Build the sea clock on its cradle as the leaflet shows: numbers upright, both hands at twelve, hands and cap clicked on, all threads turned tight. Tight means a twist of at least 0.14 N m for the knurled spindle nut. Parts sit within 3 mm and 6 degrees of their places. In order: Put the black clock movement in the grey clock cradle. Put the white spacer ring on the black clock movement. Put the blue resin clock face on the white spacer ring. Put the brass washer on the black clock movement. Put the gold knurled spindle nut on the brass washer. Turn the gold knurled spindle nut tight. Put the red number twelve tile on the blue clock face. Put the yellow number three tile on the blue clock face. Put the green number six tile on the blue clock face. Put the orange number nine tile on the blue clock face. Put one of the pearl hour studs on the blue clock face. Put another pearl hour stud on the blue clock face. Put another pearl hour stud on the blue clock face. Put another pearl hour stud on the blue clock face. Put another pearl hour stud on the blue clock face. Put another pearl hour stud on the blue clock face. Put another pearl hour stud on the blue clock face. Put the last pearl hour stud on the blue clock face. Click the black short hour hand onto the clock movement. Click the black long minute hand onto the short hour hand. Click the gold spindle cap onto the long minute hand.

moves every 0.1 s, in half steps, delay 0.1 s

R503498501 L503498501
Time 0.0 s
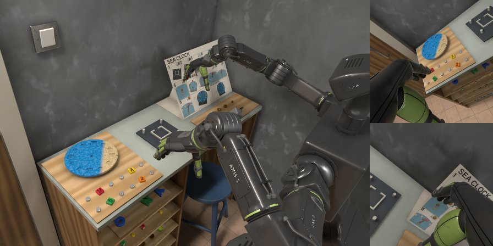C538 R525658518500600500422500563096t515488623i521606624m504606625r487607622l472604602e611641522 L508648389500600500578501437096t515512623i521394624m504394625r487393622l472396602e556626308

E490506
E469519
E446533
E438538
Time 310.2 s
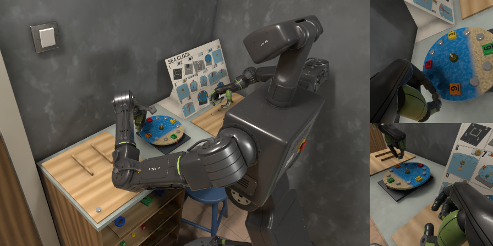C538 R555695529476577440404492527013t517527607i517567608m506543574r490540566l479539560e646632515 L469700491500600499470499405004t516467624i516441625m507455562r490457556l478458550e473670397

L507526514502500501500
L502514501
hold
hold
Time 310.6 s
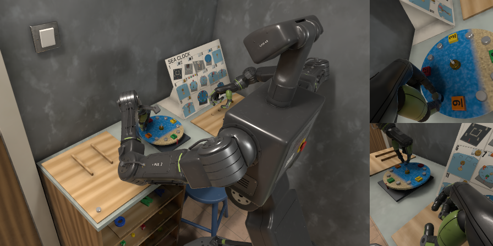C538 R555695529476577440404492527013t517527607i517567608m506543574r490540566l479539560e646631515 L472705496500600499469499405004t516467624i516441625m507455562r490457556l478458550e476671401

hold
L500498497499500502500
L500500497497500503500
L501502498
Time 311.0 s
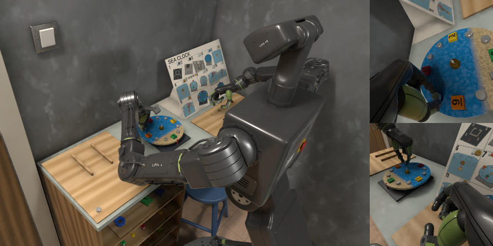C538 R555695529476577440404492527013t517527607i517567608m506543574r490540566l479539560e646632515 L472705496499600499470498405004t516467624i516441625m507455562r490457556l478458550e476671401

L501504498
L500506497
L500506497
hold
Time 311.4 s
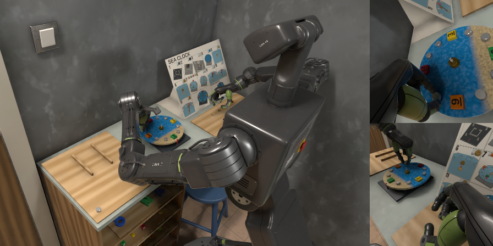C538 R555695529476577440404492527013t517527607i517567608m506543574r490540566l479539560e646632515 L472706496498600498470498405004t516467624i516441625m507455562r490457556l478458550e476671402

hold
hold
Lt501494499i501505499
Lt500501500i500501500
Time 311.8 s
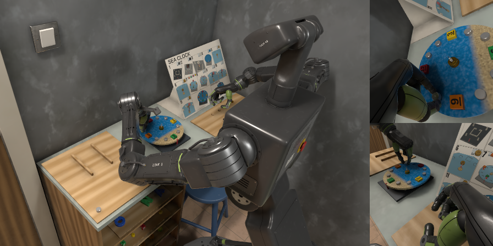C538 R555695529476577440404492527013t517527607i517567608m506543574r490540566l479539560e646632515 L472707496498600498470498405004t516467624i516441625m507455562r490457556l478458550e476671402

Lt500502500i500498500
Lt500504500i500496500
Lt500505500i500493500m500500502r500501502l500501501
Lt499505500i499492500m500503504r500504504l501502505
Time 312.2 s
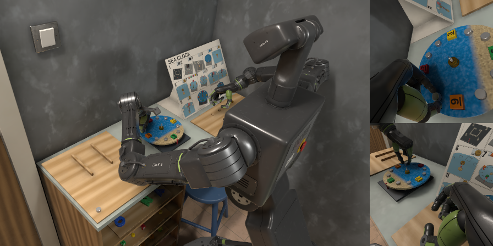C538 R555695529476577440404492527013t517527607i517567608m506543574r490540566l479539560e646632515 L472707496498600498470498405009t516471624i516439625m507455562r490457556l478458550e476671402

Lt499503500i498492500m500500506r500501505l501501504
Li498494500m500500506r500501503l501502504
Lm500500506r500499505l500501504
Lm500501505l500501504
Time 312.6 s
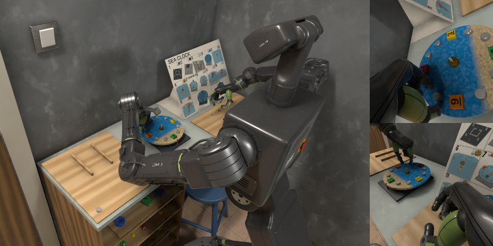C538 R555695529476577440404492527013t517527607i517567608m506543574r490540566l479539560e646632515 L472707496498600498470498405017t515474624i514430625m507456569r490459561l479461555e476671402

L501484496
L501462493i500501500m500500502r500500502l501500502
L493454474500496500500i501503500
L484464438500490500500r500501501
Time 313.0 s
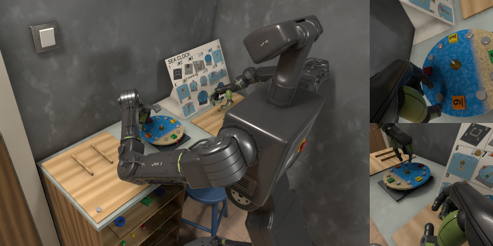C538 R555695529476577440404492527013t517527607i517567608m506543574r490540566l479539560e646632515 L472703495498600498470498405017t515475624i514429625m507457573r490459565l479461559e475670401

L475480410500482500500r500501501
L473494395500474500500i500502500
L472502392501468498500m500499501
L472504392501466498500
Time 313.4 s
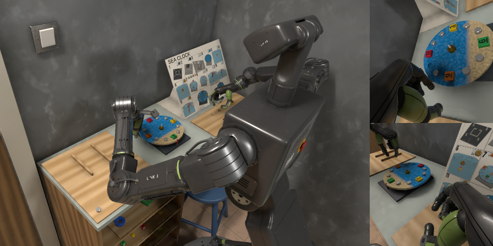C538 R555695529476577440404492527013t517527607i517567608m506543574r490540566l479539560e646631515 L466698476498600498486498401015t515475624i515432625m507457573r490460566l479461560e471674385

L473504395500466500500
L473504395498466499500
L471504393500468497500e514506401
L471502393501468498500
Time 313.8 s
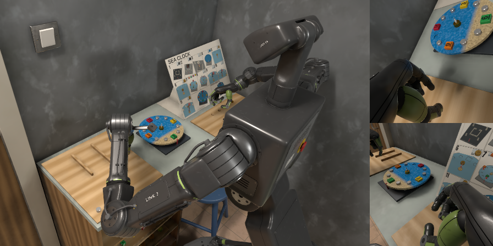C538 R555695529476577440404492527013t517527607i517567608m506543574r490540566l479539560e646632515 L460700453499600499511499401015t515475624i515432625m507456574r490460566l479461560e471677362

L472504392500466500500
L472504392500466500500
L473504395500468500500
L473504395500468500500
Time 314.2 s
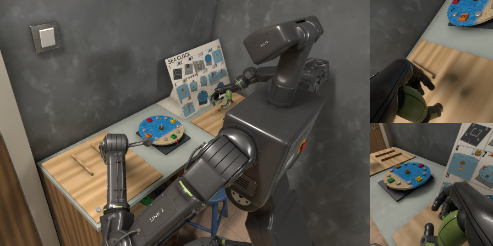C538 R555695529476577440404492527013t517527607i517567608m506543574r490540566l479539560e646632515 L453701430500600500536500407015t515475624i515432625m507456574r490460566l479461560e476675339

L473504395500468500500
L473504395500470500500e539446408
L473508400498478499500e540446419
L477518411e539450434
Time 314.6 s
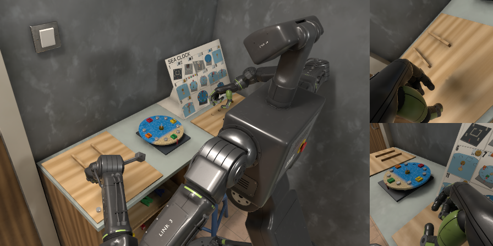C538 R555695529476577440404492527013t517527607i517567608m506543574r490540566l479539560e646632515 L447701407499600501556501417015t515475624i515432625m507456574r490460566l479461560e483665317

L484530435
L491538464
L496534486500500500500
hold
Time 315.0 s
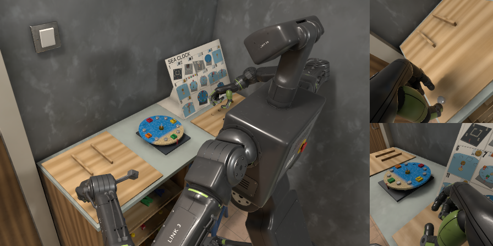C538 R555695529476577440404492527013t517527607i517567608m506543574r490540566l479539560e646632515 L444708395500600500558500419015t515475624i515432625m507456574r490460566l479461560e491659307

L501504498
hold
hold
L501506498
L498514499
